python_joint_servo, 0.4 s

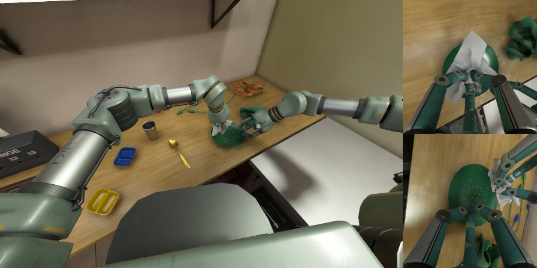R joints 102 66 -119 108 -79 45 -170, 492 -264 859, 25 55 -80, 95 0 30, 0, tips 0 -7 147, 7 4 148, -6 5 147. L joints 88 -3 -92 78 -125 80 8, 534 -178 875, 23 -31 -92, 56 -74 38, 3, tips 0 9 146, 8 -5 146, -8 -5 145. Torso joints 294. Base. Head -9 49. Camera 103 -16 1326, 65 -10 -75, -15 -99 0
right.servo_j([1.781, 1.158, -2.080, 1.889, -1.387, 0.792, -2.974])
right.gripper.move(0.000)
right.move_thumb(0.000, -0.007, 0.147)
right.move_index(0.007, 0.004, 0.148)
right.move_middle(-0.006, 0.005, 0.147)
left.servo_j([1.541, -0.053, -1.602, 1.359, -2.186, 1.403, 0.132])
left.gripper.move(0.003)
left.move_thumb(0.000, 0.009, 0.146)
left.move_index(0.008, -0.005, 0.146)
left.move_middle(-0.008, -0.005, 0.145)
torso.move(0.294)
base.move(0.000, 0.000, 0.000)
head.move(-0.149, 0.849)

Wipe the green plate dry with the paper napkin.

right.servo_j([1.688, 1.182, -1.948, 1.855, -1.431, 0.873, -3.012])
right.move_thumb(0.000, -0.002, 0.145)
right.move_index(0.001, 0.000, 0.144)
right.move_middle(-0.001, 0.000, 0.145)
left.servo_j([1.535, -0.074, -1.598, 1.334, -2.188, 1.377, 0.108])
left.gripper.move(0.000)
left.move_thumb(0.000, 0.007, 0.145)
left.move_index(0.005, -0.002, 0.144)
left.move_middle(-0.007, -0.004, 0.145)
head.move(-0.151, 0.848)
